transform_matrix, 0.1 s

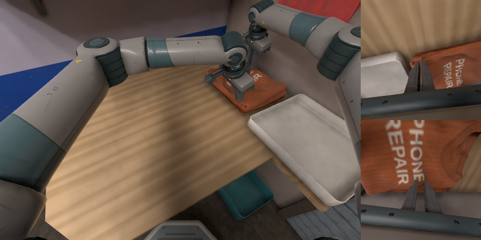R 860 -360 914, 23 -25 -94, 90 42 11, 17. L 621 -243 908, 23 -39 -89, 91 42 5, 5. Base. Head 0 50. Camera 134 -2 1349, 64 0 -77, 0 -100 0
right matrix: -0.367 0.902 0.228 0.860 0.872 0.419 -0.253 -0.360 -0.324 0.106 -0.940 0.914; gripper: 0.017
left matrix: -0.354 0.907 0.230 0.621 0.820 0.419 -0.391 -0.243 -0.451 0.050 -0.891 0.908; gripper: 0.005
base: 0.000 0.000 0.000
head: 0.000 0.873

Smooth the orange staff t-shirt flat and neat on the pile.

right matrix: -0.406 0.892 0.201 0.848 0.863 0.446 -0.237 -0.369 -0.301 0.078 -0.951 0.907; gripper: 0.025
left matrix: -0.354 0.907 0.229 0.621 0.820 0.419 -0.391 -0.243 -0.451 0.049 -0.891 0.908; gripper: 0.007
